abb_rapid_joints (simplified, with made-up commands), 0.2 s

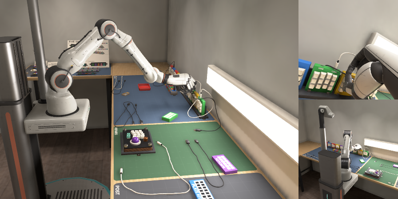R joints -25 43 97 62 -50 -4, 836 233 103, 61 6 -79, 77 -29 57, 0, tips 25 57 155, 27 73 157, 10 64 89, -14 60 80, -31 59 72. Torso joints 498. Base. Camera 350 -1356 659, 12 93 -35, 99 -13 1
MoveAbsJ [-24.7,43.1,97.2,62.2,-49.5,-3.8], v10, fine, tool0;
g_MoveTo 0.0;
Set_thumb [24.5,57.4,154.6];
Set_index [26.6,73.1,156.7];
Set_middle [9.5,63.7,89.3];
Set_ring [-14.2,60.4,79.7];
Set_little [-31.0,59.1,72.5];
Set_torso [498.3];
Set_base [0.0,0.0,0.0];

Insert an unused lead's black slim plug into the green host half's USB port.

MoveAbsJ [-24.8,42.8,97.4,62.4,-49.5,-3.9], v20, fine, tool0;
Set_thumb [25.4,67.8,149.0];
Set_index [28.4,62.2,150.4];
Set_middle [9.5,63.3,89.4];
Set_ring [-15.0,61.7,79.3];
Set_little [-30.2,58.7,72.5];
Set_base [0.0,0.2,0.0];
